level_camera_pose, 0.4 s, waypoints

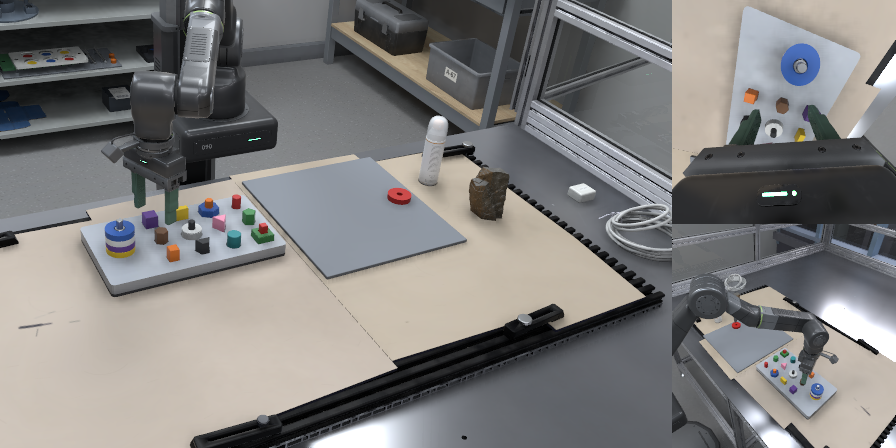R -245 798 1241, 0 100 0, -81 0 59, 68. Base. Camera 1732, 6 54 84, 99 -10 0
R439699560500600500419500559068 B500500500

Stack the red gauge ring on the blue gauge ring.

R471700579500600501410500544068
